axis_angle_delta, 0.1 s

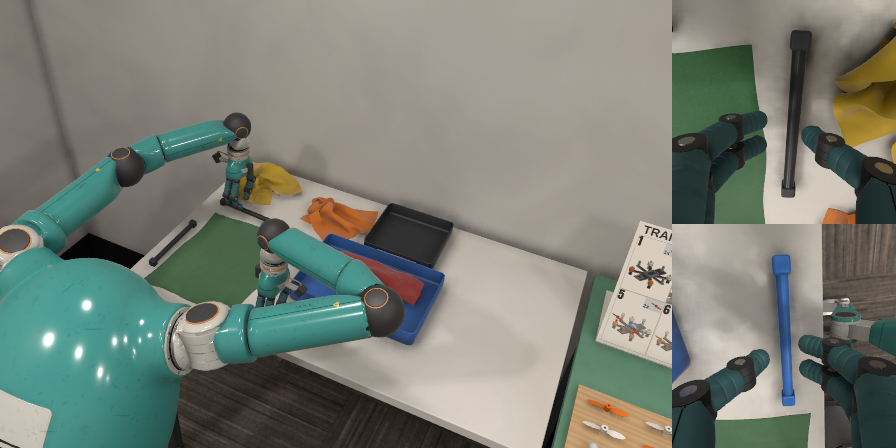R 335 -241 50, -4 0 -100, -100 7 4, 24, tips 0 -21 146, 12 20 147, -12 20 147. L 670 47 55, -1 0 -100, 100 -9 -1, 28, tips 0 23 145, 12 -22 146, -12 -22 146. Base. Camera -546 -745 1163, 71 29 -64, 42 -91 5

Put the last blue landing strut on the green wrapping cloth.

right position: -0.1 -0.1 -0.3; thumb: 0.0 0.0 0.0; index: 0.0 0.0 0.0; middle: 0.0 0.0 0.0
left position: 0.2 -0.6 -0.7; rotation: -0.27 -0.40 -0.87 0.5; gripper: 2.8; thumb: 0.0 0.0 0.0; index: 0.0 0.0 0.0; middle: 0.0 0.0 0.0
base: 0.0 0.0 0.0
